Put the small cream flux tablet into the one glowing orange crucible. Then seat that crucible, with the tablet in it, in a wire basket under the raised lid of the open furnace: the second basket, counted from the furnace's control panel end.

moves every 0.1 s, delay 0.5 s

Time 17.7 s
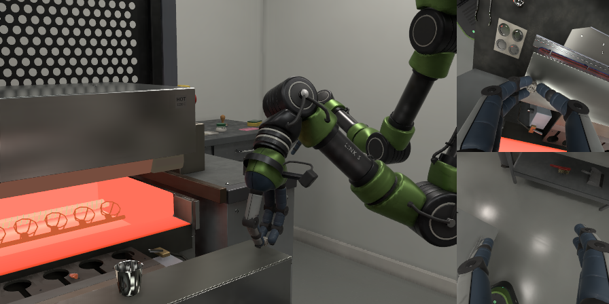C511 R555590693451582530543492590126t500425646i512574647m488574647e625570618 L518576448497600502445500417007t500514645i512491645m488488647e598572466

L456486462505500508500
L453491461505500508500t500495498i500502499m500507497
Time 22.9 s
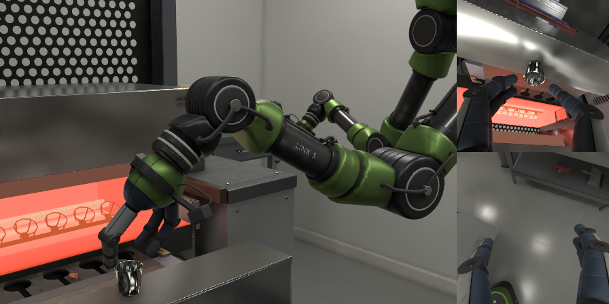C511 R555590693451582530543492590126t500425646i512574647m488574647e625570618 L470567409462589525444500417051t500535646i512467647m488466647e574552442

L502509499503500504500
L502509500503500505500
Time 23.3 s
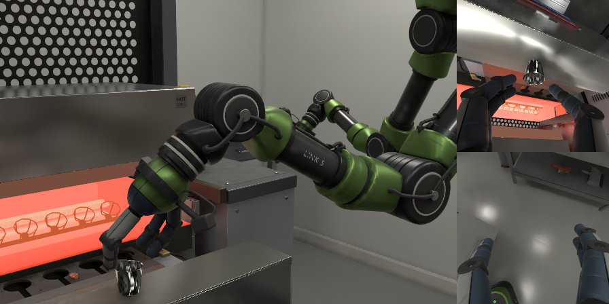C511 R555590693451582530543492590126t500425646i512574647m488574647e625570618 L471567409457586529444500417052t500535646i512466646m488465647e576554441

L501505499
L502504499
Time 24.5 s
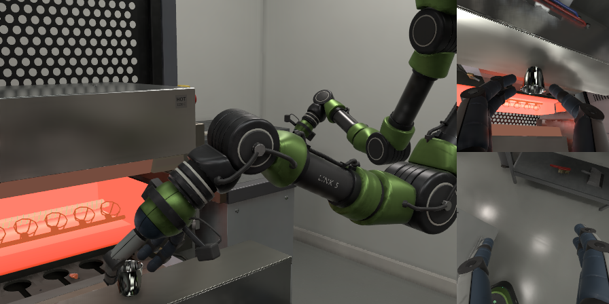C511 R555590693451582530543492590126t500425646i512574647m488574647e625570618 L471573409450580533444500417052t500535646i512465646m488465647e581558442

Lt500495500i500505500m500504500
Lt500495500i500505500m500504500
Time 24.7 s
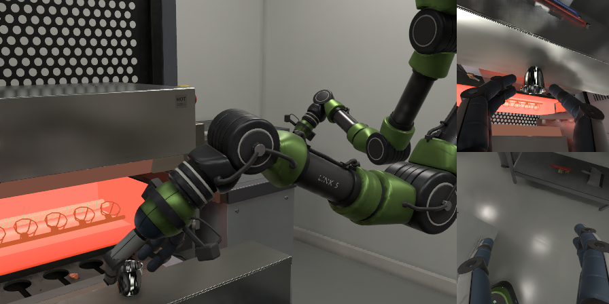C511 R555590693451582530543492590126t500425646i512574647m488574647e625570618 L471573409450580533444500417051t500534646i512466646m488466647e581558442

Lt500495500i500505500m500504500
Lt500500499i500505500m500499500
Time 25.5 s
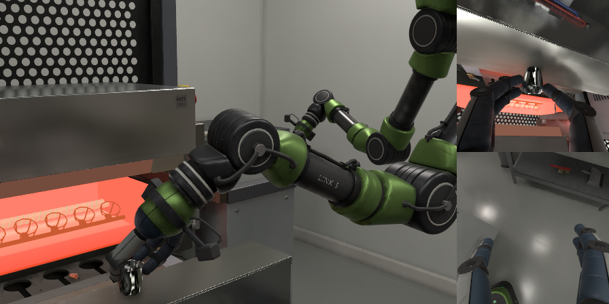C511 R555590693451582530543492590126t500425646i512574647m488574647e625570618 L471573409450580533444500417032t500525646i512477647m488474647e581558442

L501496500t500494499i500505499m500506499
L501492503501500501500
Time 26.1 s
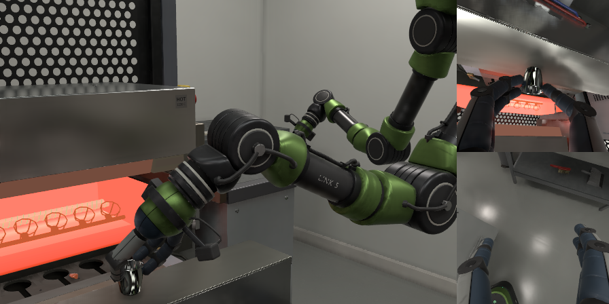C511 R555590693451582530543492590126t500425646i512574647m488574647e625570618 L471573409450580533444500417031t500524645i512477647m488474647e581558442

L492486549511507513500t500496499i500506498m500502499
L492490554512508514500i500507498m500503499
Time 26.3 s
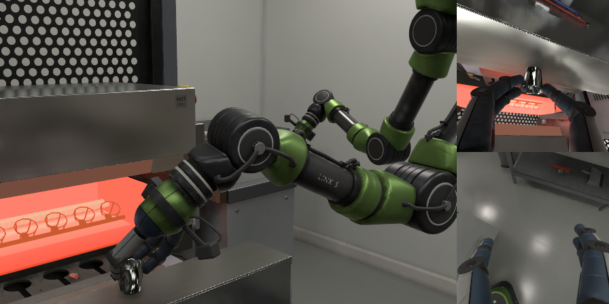C511 R555590693451582530543492590126t500425646i512574647m488574647e625570618 L471572409450580534444500417030t500523645i512477647m488474647e581557442

L492494557513509515500t500495498
L491497557514509515500
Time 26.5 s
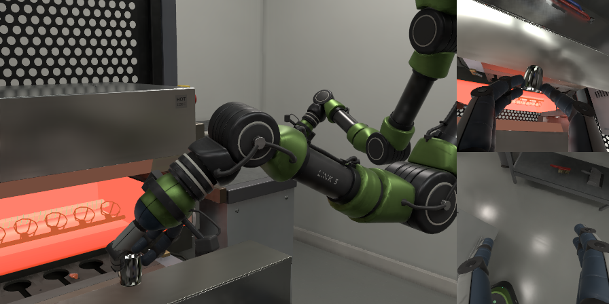C511 R555590693451582530543492590126t500425646i512574647m488574647e625570618 L470569411448578536443500418027t500522645i512477647m488478646e581557442

L489500556514509515500t500494498i500507498m500503499
L486503552513508514500t500495499
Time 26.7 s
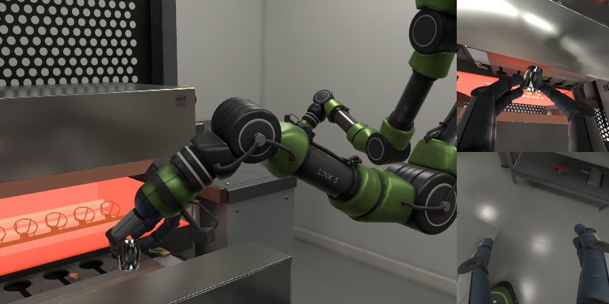C511 R555590693451582530543492590126t500425646i512574647m488574647e625570618 L469566417445573541440501420027t500522645i512477647m488478646e581559443

L484506546512507513500t500494499
L485507537510506511500i500508498m500504499
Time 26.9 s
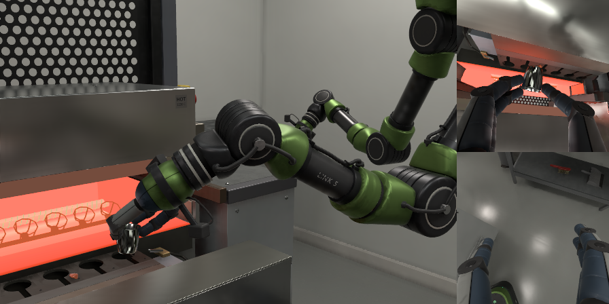C511 R555590693451582530543492590126t500425646i512574647m488574647e625570618 L467564427442565549437502422027t500522645i512477647m488478646e583561446

L489506526507504508500t500492498i500509498m500505499
L494503515504502505500
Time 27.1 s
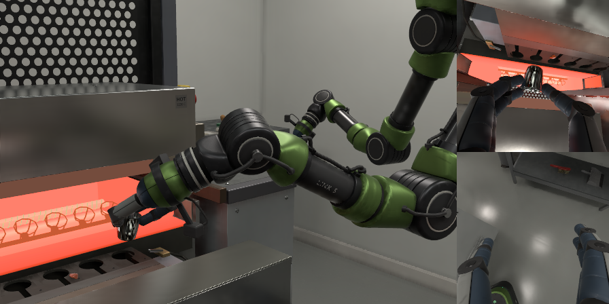C511 R555590693451582530543492590126t500425646i512574647m488574647e625570618 L465563437439556557433502426027t500522645i512477647m488478646e585563449

L498501507t500495498i500506498m500503499
hold
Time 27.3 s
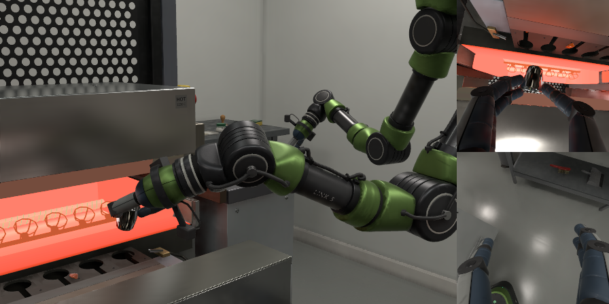C511 R555590693451582530543492590126t500425646i512574647m488574647e625570618 L463563446438546564429501430027t500522645i512477647m488478646e587565452

Lt500495499
hold
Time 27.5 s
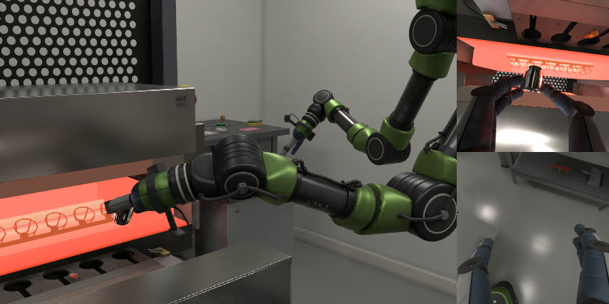C511 R555590693451582530543492590126t500425646i512574647m488574647e625570618 L459565454438538569426501433027t500522645i512478647m488478646e587565453

hold
L498500502
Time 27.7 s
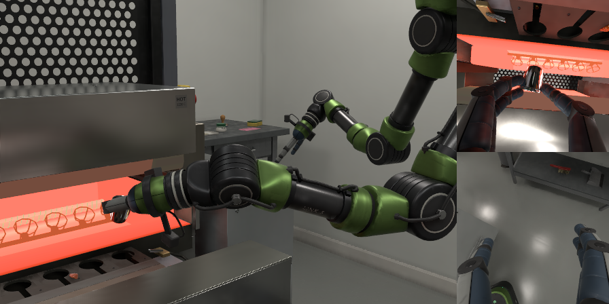C511 R555590693451582530543492590126t500425646i512574647m488574647e625570618 L458565457438534571425500434026t500522645i512478647m488478646e587565454

L495501506501500501500
L490502512
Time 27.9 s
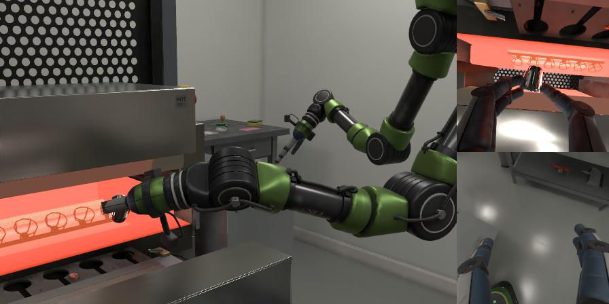C511 R555590693451582530543492590126t500425646i512574647m488574647e625570618 L458565458438533571425500434027t500522645i512478647m488478646e587565455

L485504517502500502500
L480506523502500502500
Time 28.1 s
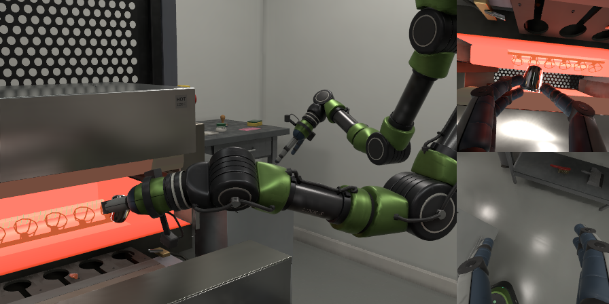C511 R555590693451582530543492590126t500425646i512574647m488574647e625570618 L458565458438533571425500434027t500522645i512478646m488478646e587565455

L477507526502500502500
L477506527502500502500
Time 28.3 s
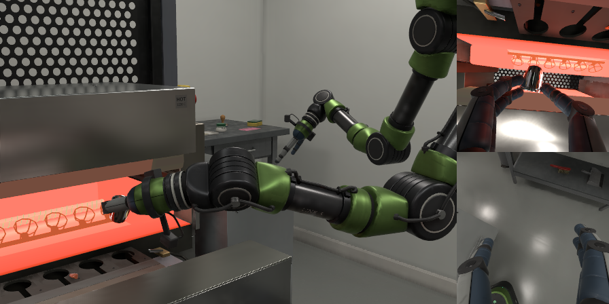C511 R555590693451582530543492590126t500425646i512574647m488574647e625570618 L457566458438533571425500434027t500522646i512478646m488478646e587565455

L478506526502500502500
L480504524502500502500
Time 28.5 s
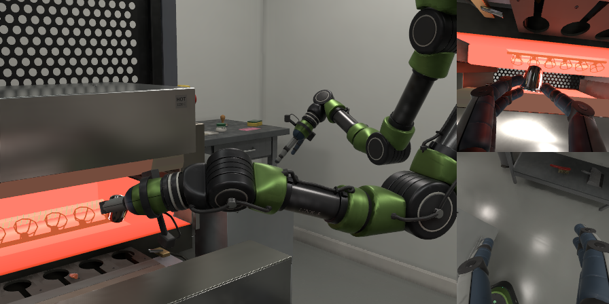C511 R555590693451582530543492590126t500425646i512574647m488574647e625570618 L456566460438532571425500434027t500522646i512478646m488478646e586565455

L482504521503500502500
L484502519
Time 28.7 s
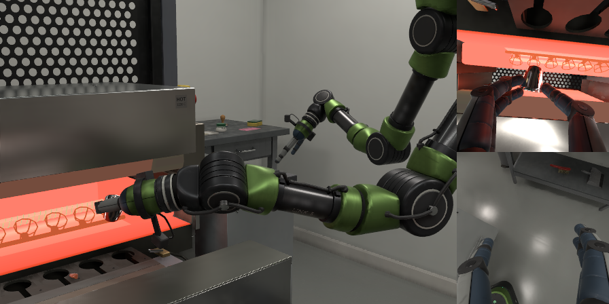C511 R555590693451582530543492590126t500425646i512574647m488574647e625570618 L452567464437530572425500434027t500522646i512478646m488478646e584564456

L485503518502500502500
L487502516
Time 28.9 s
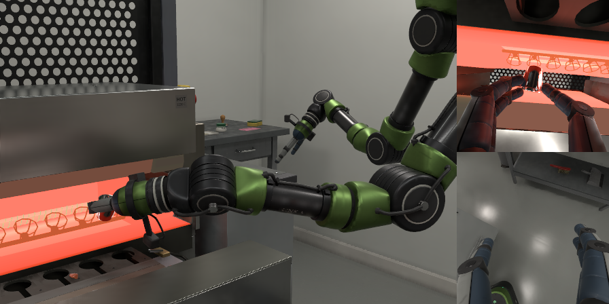C511 R555590693451582530543492590126t500425646i512574647m488574647e625570618 L448568468437529572424500435027t500522646i512478646m488478646e581562458

L489503514500500500500
L491503511498499498500
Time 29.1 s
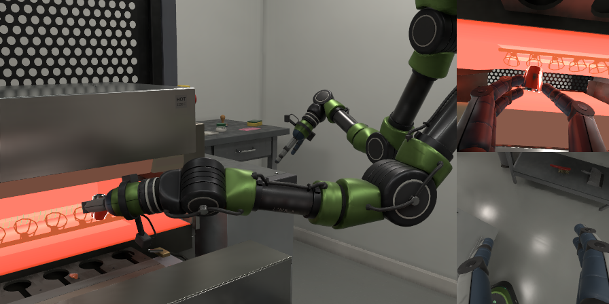C511 R555590693451582530543492590126t500425646i512574647m488574647e625570618 L444569473437527573424500435027t500522646i512478646m488478646e578560459

L493504509497499497500
L495504507496500497500
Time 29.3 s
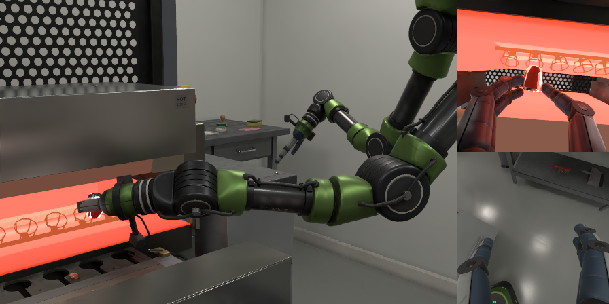C511 R555590693451582530543492590126t500425646i512574647m488574647e625570618 L441570476437525573424500435027t500522646i512478646m488478646e575558460

L496505505497500498500
L497506504497500498500
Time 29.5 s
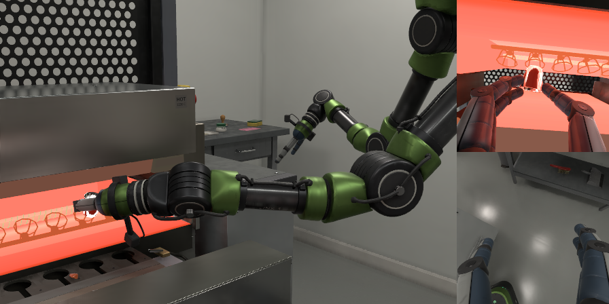C511 R555590693451582530543492590126t500425646i512574647m488574647e625570618 L438571480437524574424500435027t500522646i512478646m488478646e573556461

L498506503
L498506503
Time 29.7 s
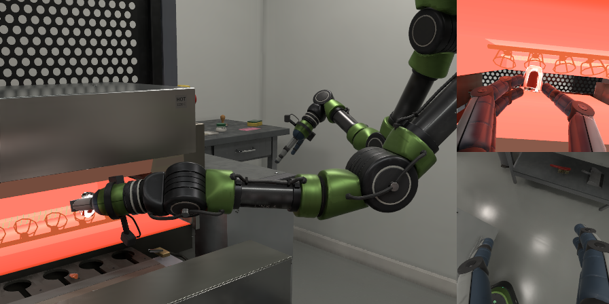C511 R555590693451582530543492590126t500425646i512574647m488574647e625570618 L437571482437525573424500435027t500522646i512478646m488478646e571555462

L499505502499500499500
L500504501
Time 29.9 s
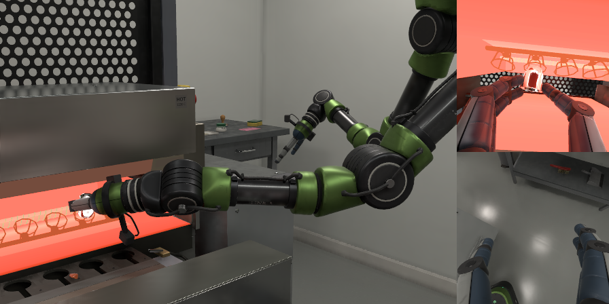C511 R555590693451582530543492590126t500425646i512574647m488574647e625570618 L435572483437528573424500435027t500522646i512478646m488478646e570554463

L500502501
hold
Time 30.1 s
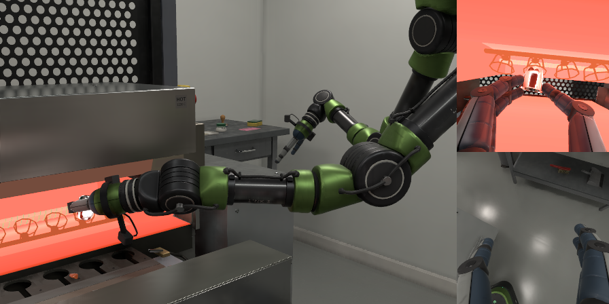C511 R555590693451582530543492590126t500425646i512574647m488574647e625570618 L435574484438530572424500435027t500522646i512478646m488478646e569553463

hold
Lt500494498i500507498
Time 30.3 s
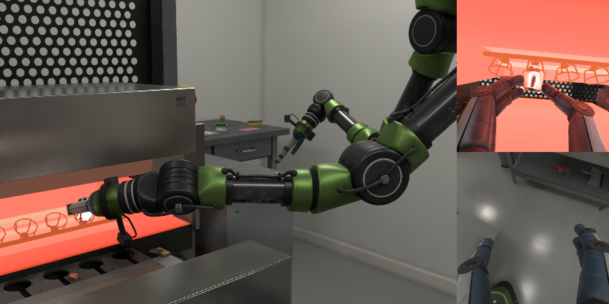C511 R555590693451582530543492590126t500425646i512574647m488574647e625570618 L434575485438531572424500435027t500522646i512478646m488478646e568552463

Lt500493498m500504499
L501500500t500492497i500508498
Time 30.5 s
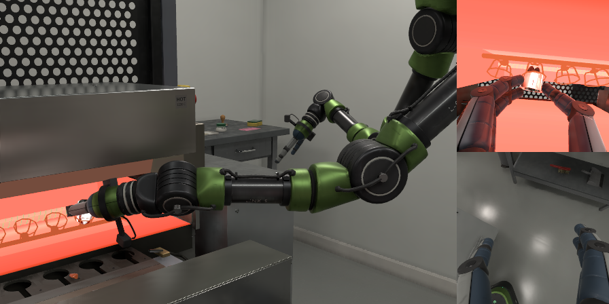C511 R555590693451582530543492590126t500425646i512574647m488574647e625570618 L434576485438532572424500435027t500522646i512478646m488478646e568552464

hold
Lt500496499i500504499m500502500
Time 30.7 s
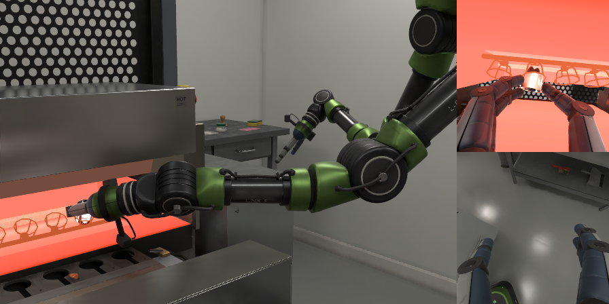C511 R555590693451582530543492590126t500425646i512574647m488574647e625570618 L434576485438532572424500435027t500522646i512478646m488478646e568551464

Lt500500501i500501500m500501500
Lt500502500i500498500m500498500
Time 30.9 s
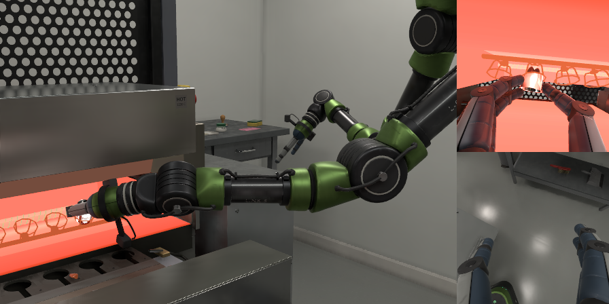C511 R555590693451582530542492590126t500425646i512574647m488574647e625570618 L434576485438532572424500435027t500522646i512478646m488478646e568551464

Lt500503500i500497500m500497500
Lt500503499i500496500m500495500
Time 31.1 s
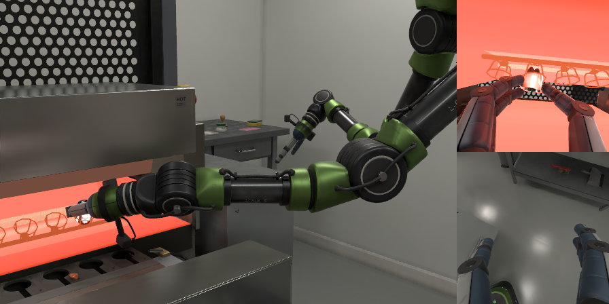C511 R555590693451582530542492590126t500425646i512574647m488574647e625570618 L433576485438532572424500435026t500522645i512478646m488478646e568551464

Lt500509500i500492500m500490501
L501499500t500511500i500490500m500484501
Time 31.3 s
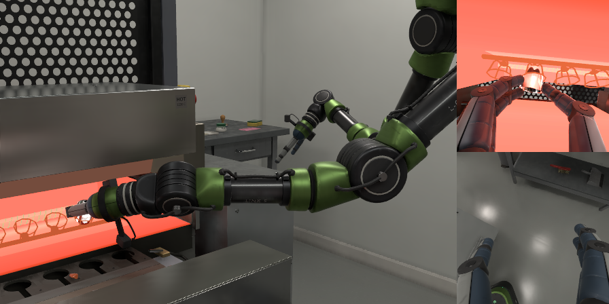C511 R555590693451582530543492590126t500425646i512574647m488574647e625570618 L433576485438532572424500435026t500522645i512478646m488478646e568551464

Lm500490501
Lm500495500
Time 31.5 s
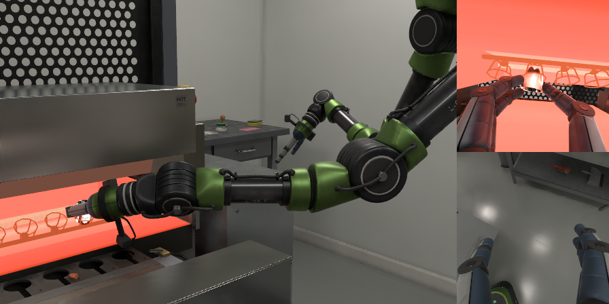C511 R555590693451582530543492590126t500425646i512574647m488574647e625570618 L434576485438532572424500435028t500524646i512478646m488479646e568551464

Li500496500
L502499498i500496501m500501500
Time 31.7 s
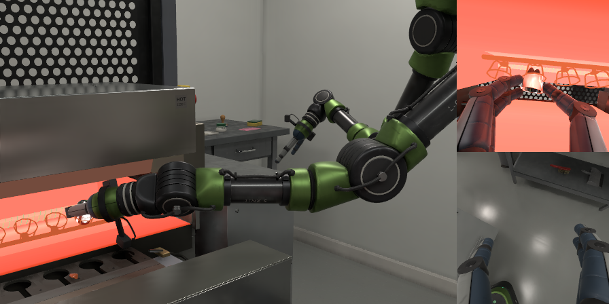C511 R555590693451582530543492590126t500425646i512574647m488574647e625570618 L433576485438532572424500435032t500525646i512475646m488477646e568551464

L504498497
L507497493i500496501
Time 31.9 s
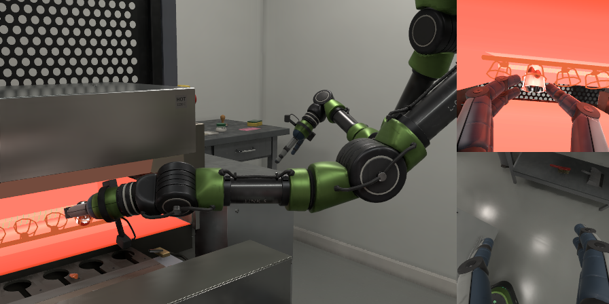C511 R555590693451582530543492590126t500425646i512574647m488574647e625570618 L433576485438532572424500435044t500531646i512470646m488469646e568551464

L510495490501500501500i500497500
L514493484502500501500i500499500
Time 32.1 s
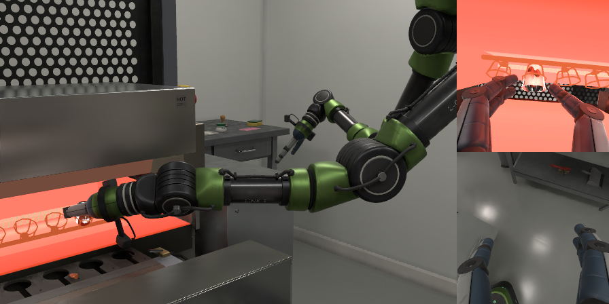C511 R555590693451582530543492590126t500425646i512574647m488574647e625570618 L433576485438532572424500435052t500535646i512468646m488464647e568551464

L518491480502500502500i500501500
L523490474501500501500
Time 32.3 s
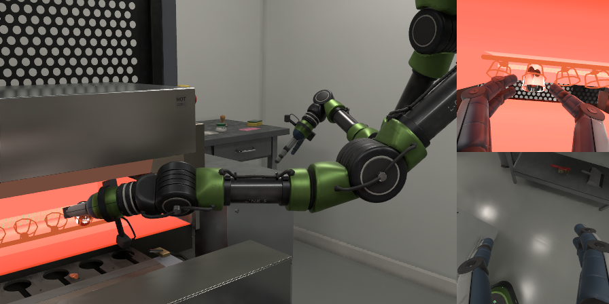C511 R555590693451582530543492590126t500425646i512574647m488574647e625570618 L433576485438532572424500435053t500536645i512467646m488465646e568551464

L526488470500500500500
L530486466499500499500
